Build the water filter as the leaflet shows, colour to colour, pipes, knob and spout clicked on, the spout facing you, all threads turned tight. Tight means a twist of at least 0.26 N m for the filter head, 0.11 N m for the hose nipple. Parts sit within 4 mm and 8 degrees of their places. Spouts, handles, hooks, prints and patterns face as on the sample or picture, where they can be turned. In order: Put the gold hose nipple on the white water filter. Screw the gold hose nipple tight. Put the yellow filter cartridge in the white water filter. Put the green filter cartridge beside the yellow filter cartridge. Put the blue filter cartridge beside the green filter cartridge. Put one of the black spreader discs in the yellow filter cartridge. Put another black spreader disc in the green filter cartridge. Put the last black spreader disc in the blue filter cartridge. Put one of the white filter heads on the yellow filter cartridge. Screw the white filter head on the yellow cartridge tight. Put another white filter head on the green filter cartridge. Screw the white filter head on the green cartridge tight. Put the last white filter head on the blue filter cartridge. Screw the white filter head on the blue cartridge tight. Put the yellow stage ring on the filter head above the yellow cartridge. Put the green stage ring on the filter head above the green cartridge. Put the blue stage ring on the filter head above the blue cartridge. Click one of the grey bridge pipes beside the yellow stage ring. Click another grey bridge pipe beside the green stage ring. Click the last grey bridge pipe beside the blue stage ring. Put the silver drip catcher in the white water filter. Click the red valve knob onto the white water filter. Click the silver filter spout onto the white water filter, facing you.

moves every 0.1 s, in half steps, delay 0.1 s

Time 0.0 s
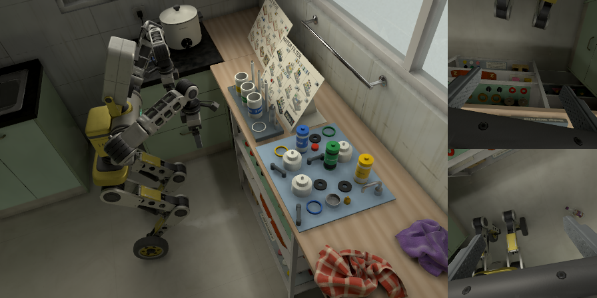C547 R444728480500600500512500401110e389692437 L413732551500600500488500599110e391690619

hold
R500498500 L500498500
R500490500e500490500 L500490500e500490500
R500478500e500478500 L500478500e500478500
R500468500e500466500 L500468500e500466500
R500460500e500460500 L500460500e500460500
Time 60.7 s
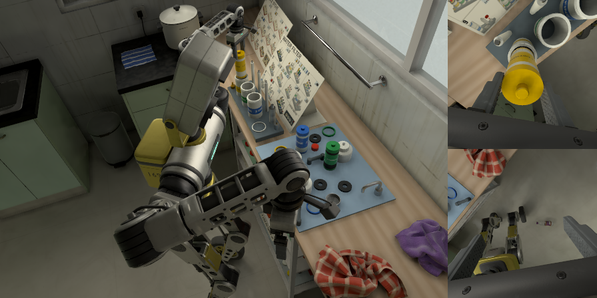C547 R507674344500600500472500404110e440638326 L489729607500600500440500420051e441684554

L500586500
L500594500
L500588500
L502564499
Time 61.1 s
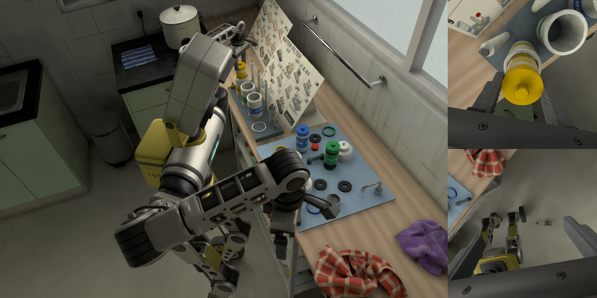C547 R507674344500600500472500404110e440638326 L489748607500600500440500420051e440691554

L500536500
L500514500
hold
hold
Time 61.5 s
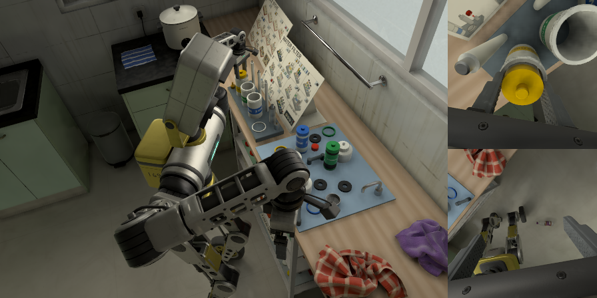C547 R507674344500600500472500404110e440638326 L489755607500600500440500420051e440692554

hold
L500502500500500500515
hold
hold
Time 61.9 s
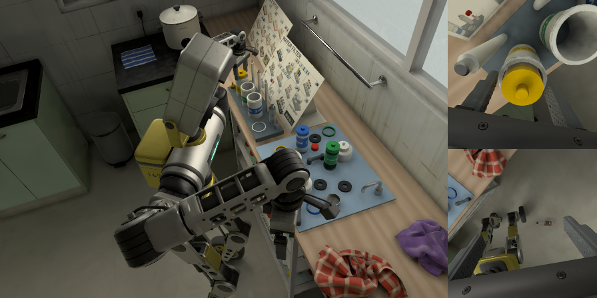C547 R507674344500600500472500404110e440638326 L489756607500600500440500420066e440692554

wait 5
L498500501
hold
hold
hold
L499488498e496502500
L499472498e495500499
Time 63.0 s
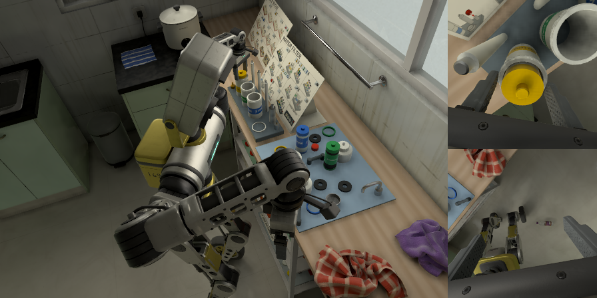C547 R507674344500600500472500404110e440638326 L489755607500600500440500420066e440692554

L500448500
L502430499
L507422489
L517424477
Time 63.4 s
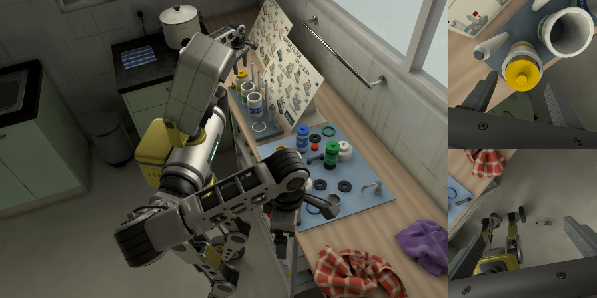C547 R507674344500600500472500404110e440638326 L489743606500600500440500420066e439688554

L528442456
L540464438e494492497
L550482423e494498497
L559496413e500502500
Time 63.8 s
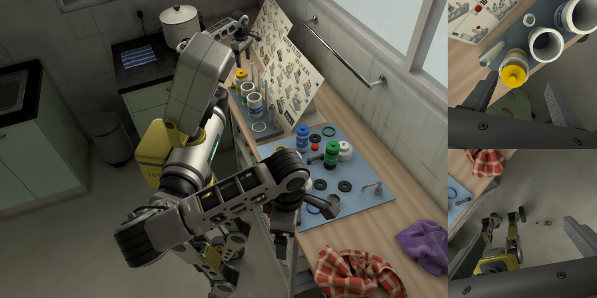C547 R507674344500600500472500404110e440638326 L495732598500600500440500420066e438685553

L562500407e509502504
L564500406
L562500407
L562502407
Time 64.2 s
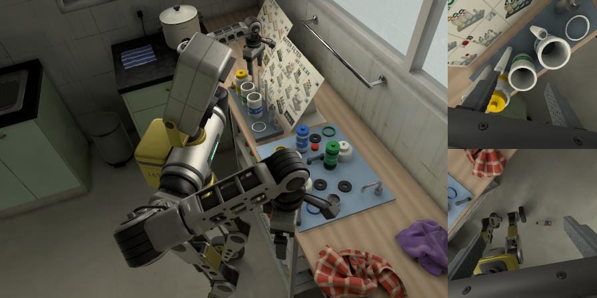C547 R507674344500600500472500404110e440638326 L509731575500600500440500420066e442684554

L560506408e542506513
L560508408
L561510410
L561514410
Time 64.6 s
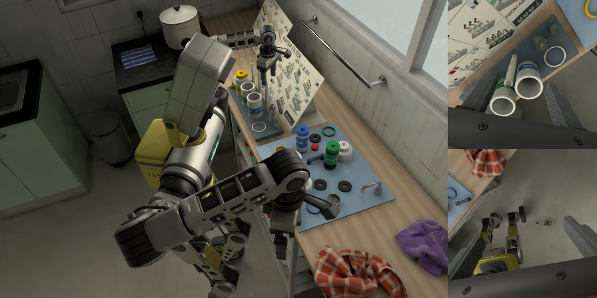C547 R507674344500600500472500404110e440638326 L521732558500600501439500420066e449685557

L560516408
L560516408
L560518408
L561518410
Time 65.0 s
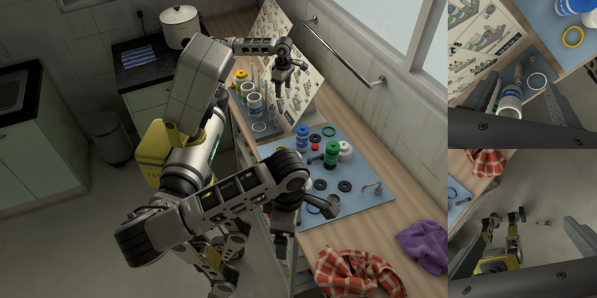C547 R507674344500600500472500404110e440638326 L535736535499600500440500420066e470687558

L561518410
L561516410499500498506
L560516408
L560518408
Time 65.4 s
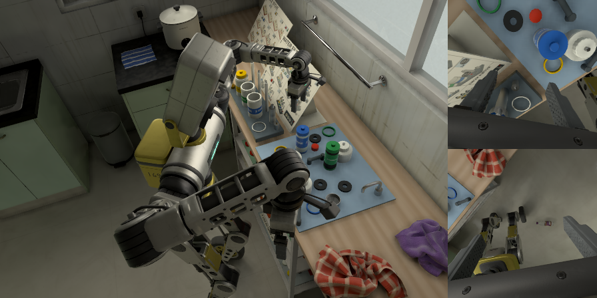C547 R507674344500600500472500404110e440638326 L547739518500600500440500420072e486691556

L560518408e595520457
L561516410e588516449
L559516411e587518439
L556518413
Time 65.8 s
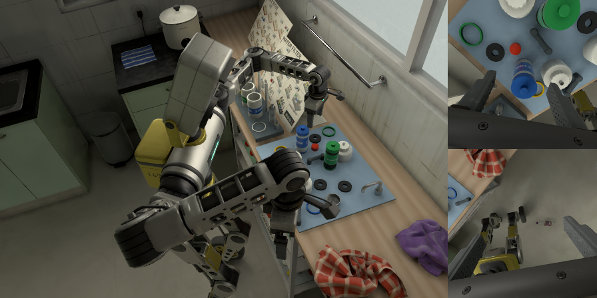C547 R507674344500600500472500404110e440638326 L560743498500600500440500420072e507696546

L550520423
L540520438
L527516459
L515512478
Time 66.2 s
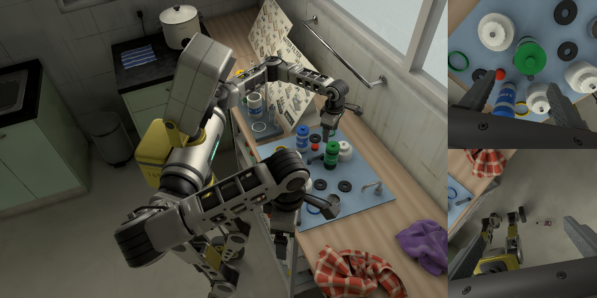C547 R507674344500600500472500404110e440638326 L571748480500600500440500420072e523700531

L507506492
L501502497
L500500500
hold
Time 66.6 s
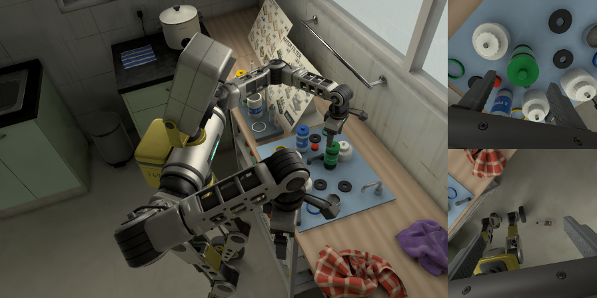C547 R507674344500600500472500404110e440638326 L573749478500600500439500420072e524700530

L500502500
L500510500
L502522499
L501538497
L501550497
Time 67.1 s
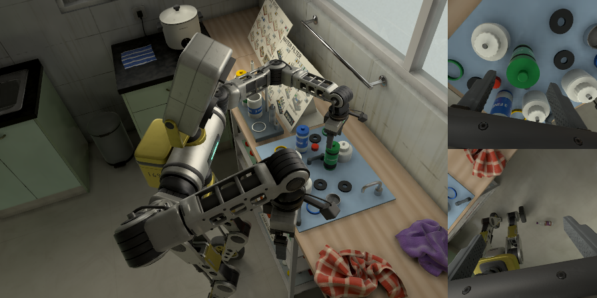C547 R507674344500600500472500404110e440638326 L573752477500600500440500420072e523702530

L500544500
L500528500
L500514500
hold
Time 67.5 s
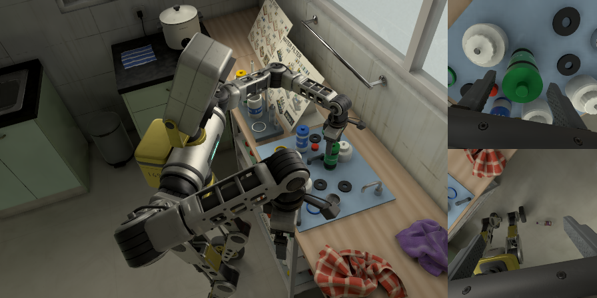C547 R507674344500600500472500404110e440638326 L573761477500600500440500420072e523704529

hold
L500500500500500500473
hold
hold
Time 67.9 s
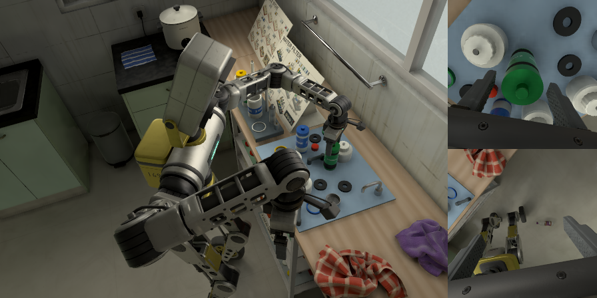C547 R507674344500600500472500404110e440638326 L573761477500600500439500420052e523704529

hold
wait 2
L500482500
L500464500
L497438502
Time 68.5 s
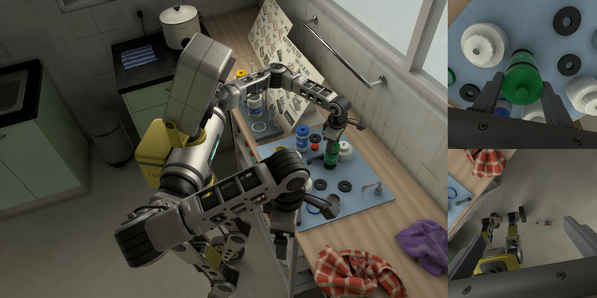C547 R507674344500600500472500404110e440638326 L573758477500600500439500420052e523703529

L491418508
L479406516
L466408524
L454412536
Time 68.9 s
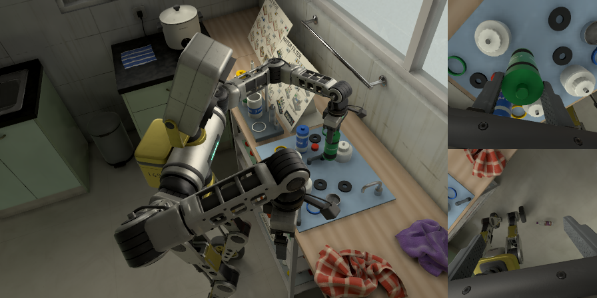C547 R507674344500600500472500404110e440638326 L570741480500600500439500420052e521697533

L443418546
L436430553
L429442557
L425460562
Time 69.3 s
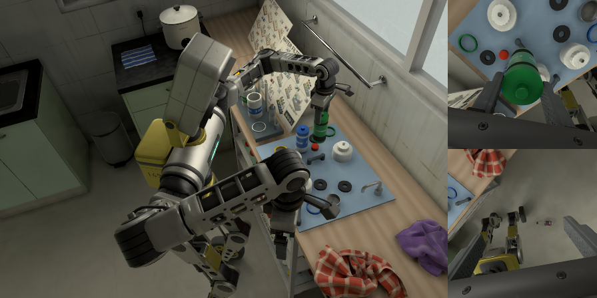C547 R507674344500600500472500404110e440638326 L559726488501600500439500420052e514693540

L421478568
L419492576
L419498581
L420502582
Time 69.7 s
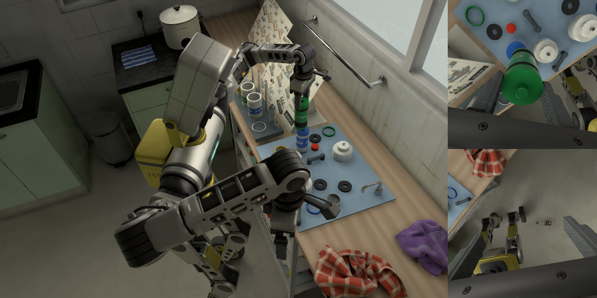C547 R507674344500600500472500404110e440638326 L542720503501600500439500420052e496691552

L424502585e375494528
L428502587e374494514
L432504590e374480501
L435504592e373460488
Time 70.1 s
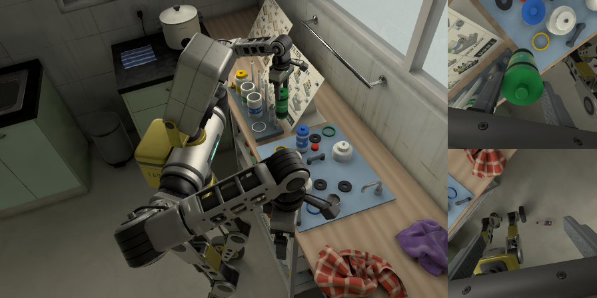C547 R507674344500600500472500404110e440638326 L524721524500600500439500420052e461688558

L442502596e382446475
L446500598e400456470
L448500602
L450500602
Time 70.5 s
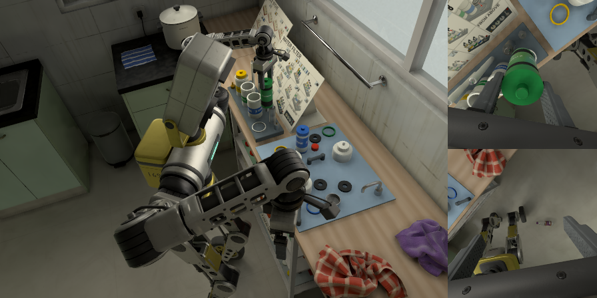C547 R507674344500600500472500404110e440638326 L512722545500600500440500420052e439680553

L453502603
L456502604
L460502603
L465504596e495506499
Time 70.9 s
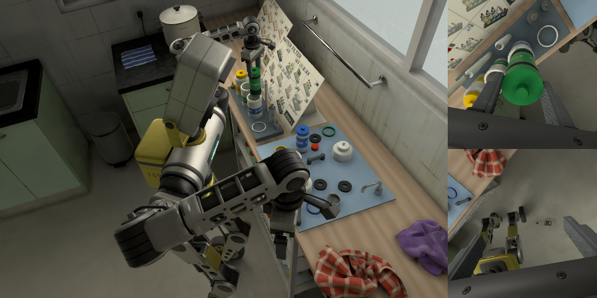C547 R507674344500600500472500404110e440638326 L502722568500600499440500420052e433680550

L469506582e505510504
L479506560
L490504538
L496502516
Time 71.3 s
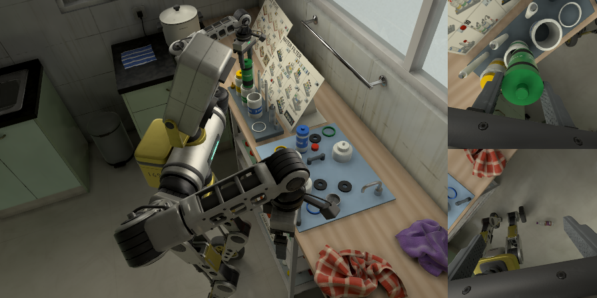C547 R507674344500600500472500404110e440638326 L496724584500600499440500420052e433681551

hold
L500498500
hold
L500500500
L502508499
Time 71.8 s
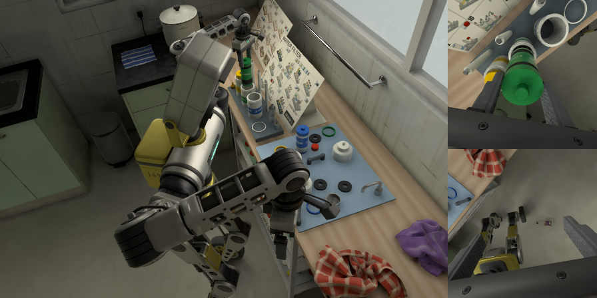C547 R507674344500600500472500404110e440638326 L495724585500600500439500420052e433681551

L502516499
L500530500
L500546500
L500568500
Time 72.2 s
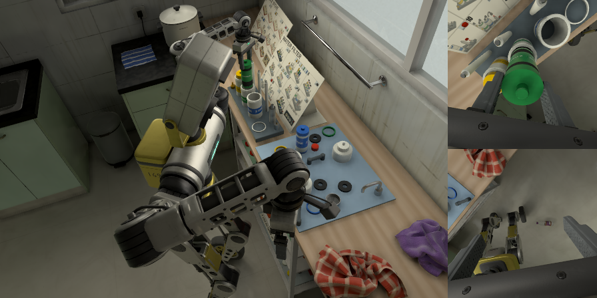C547 R507674344500600500472500404110e440638326 L495729585500600500439500420052e433683551

L500586500e497530502
L500594500e499532503
L502588499e505526504
L499562498e501518502
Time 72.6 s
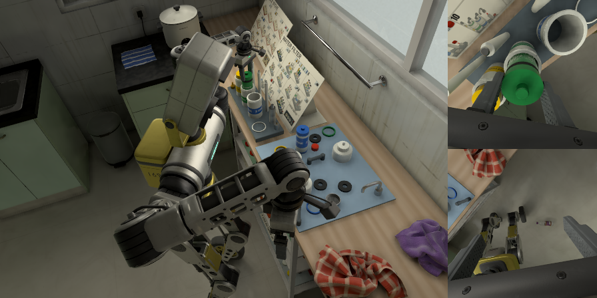C547 R507674344500600500472500404110e440638326 L496748585500600500439500420052e433689551

L500534500
L500514500
hold
hold
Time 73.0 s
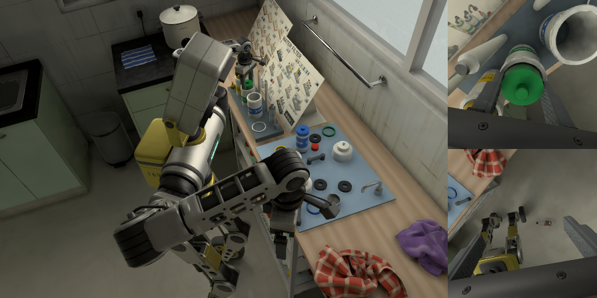C547 R507674344500600500472500404110e440638326 L496755585500600500439500420052e433690551

hold
L500500500500500500514
hold
hold
hold
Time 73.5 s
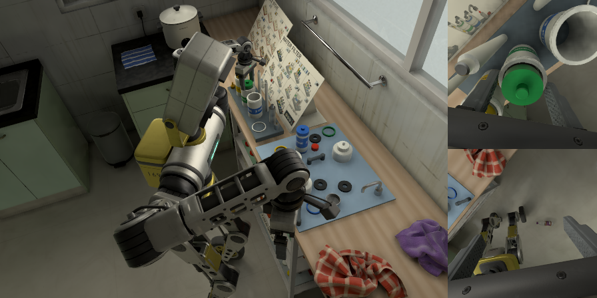C547 R507674344500600500472500404110e440638326 L496755585500600500439500420066e433690551

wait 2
L500486500
L500468500
L499444498
L501426497e499482498
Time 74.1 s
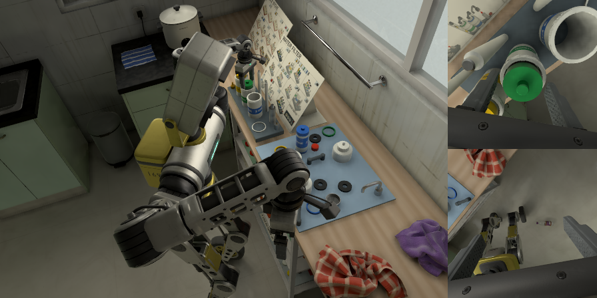C547 R507674344500600500472500404110e440638326 L496752585500600500439500420066e433689551

L506420487e502482499
L516426472e504478500
L532446452e511482503
L546468432e518492508
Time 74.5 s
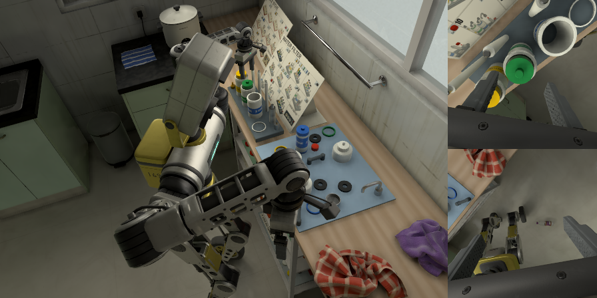C547 R507674344500600500472500404110e440638326 L497736582500600500440500420066e432685551

L554488418e525498511
L560498408e533496513
L561504405e544498516
L562508407e552502519
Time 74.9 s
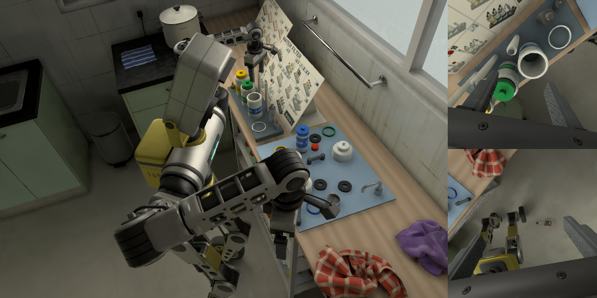C547 R507674344500600500472500404110e440638326 L510732562500600500439500420066e440683554

L562514407e559504519
L560520408500498500506e568506519
L560524408e576506516
L560528408e588512512
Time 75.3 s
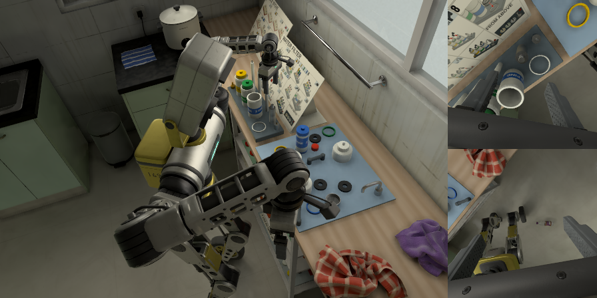C547 R507674344500600500472500404110e440638326 L522734545500600501440500420072e451684557

L560528408
L559528411
L558530409
L558530412
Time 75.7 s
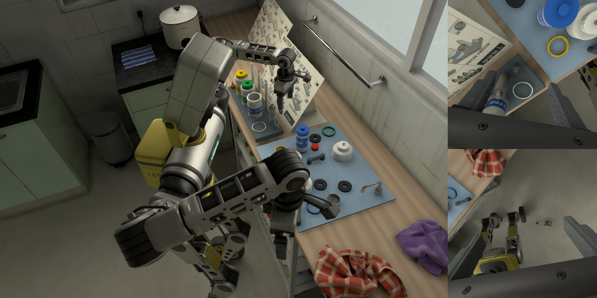C547 R507674344500600500472500404110e440638326 L536741522499600501440500420072e477688558

L552528422
L543526434
L527522455
L516518475
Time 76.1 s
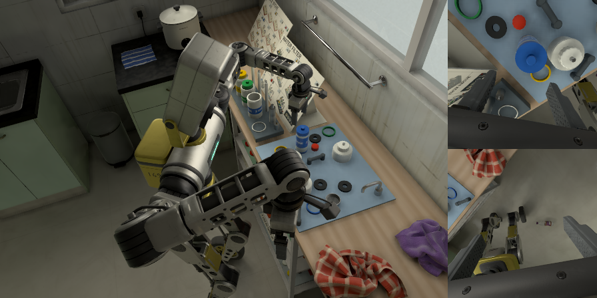C547 R507674344500600500472500404110e440638326 L546747506500600501440500420072e493693553

L508510491
hold
hold
hold
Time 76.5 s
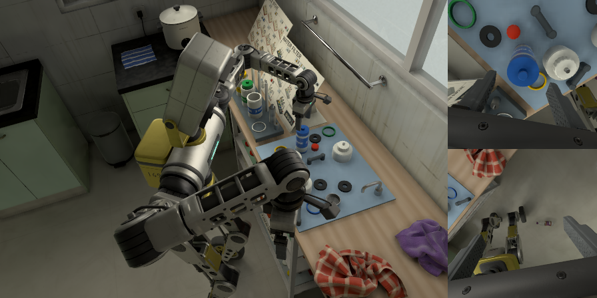C547 R507674344500600500472500404110e440638326 L548749504500600501440500420072e495694552

L500508500
L501522497
L501540497
L502548499
L502542499497500499500
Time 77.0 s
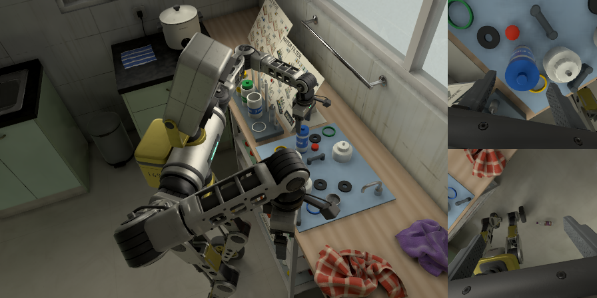C547 R507674344500600500472500404110e440638326 L548755504500600501440500420072e495695552

L500528500
L500514500
hold
L500500500
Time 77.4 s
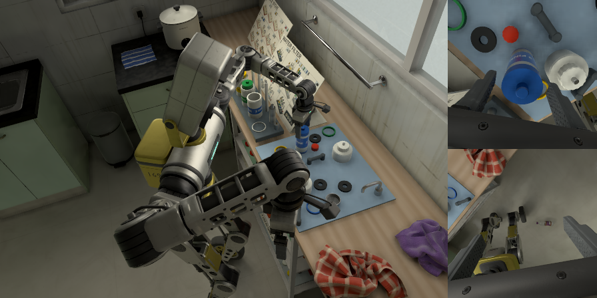C547 R507674344500600500472500404110e440638326 L548760504500600499440500420072e495695552

L500498500500500500473
hold
L500500500
hold
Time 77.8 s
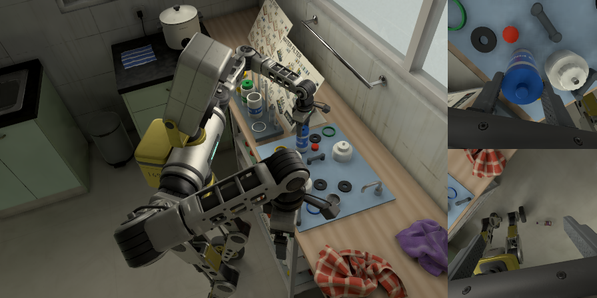C547 R507674344500600500472500404110e440638326 L548760504500600500440500420052e495695552

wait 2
L500488500500500500504
L499474503
L493456511
L484440521
